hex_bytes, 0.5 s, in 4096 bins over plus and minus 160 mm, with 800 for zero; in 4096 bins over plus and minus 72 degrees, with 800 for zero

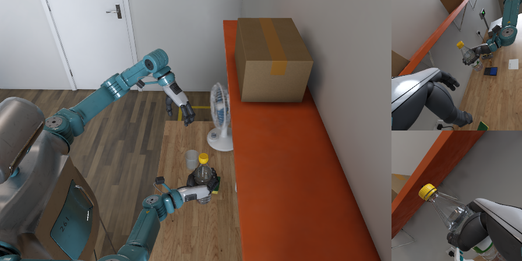R 36 813 664, 37 0 93, 93 0 -37, 18, tips 15 28 122, 21 62 123, 4 60 122. L -67 728 847, 0 100 0, -80 0 61, 68, tips 15 -5 125, 24 -89 125, 7 -89 125. Camera 1324, 0 68 73, 100 1 0

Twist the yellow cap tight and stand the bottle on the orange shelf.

9EA800800800800800F908008008008008008008008008007FA7FA61C800800800491800800800800800800800800800
